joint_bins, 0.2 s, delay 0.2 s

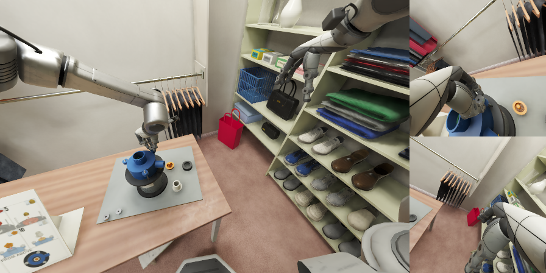R joints 64 84 -17 113 -94 100 -138, 499 -324 527, 0 0 -100, 100 0 0, 104, tips 9 -10 133, 25 112 135, 7 113 135, -11 113 131. L joints 110 43 -118 100 -101 74 -57, 602 173 231, -6 5 -100, -70 -72 1, 16, tips 16 -34 134, 25 -64 135, 6 -67 135, -12 -47 60. Torso joints 765. Base. Camera 138 -14 699, 73 -10 -68, -13 -99 0

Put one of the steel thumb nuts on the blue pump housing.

128 128 128 128 128 128 128 255 128 128 128 128 128 128 128 128 128 128 128 128 128 148 122 133 121 72 54 2 127 128 127 128 128 127 128 128 128 128 128 128 128 128 128 128
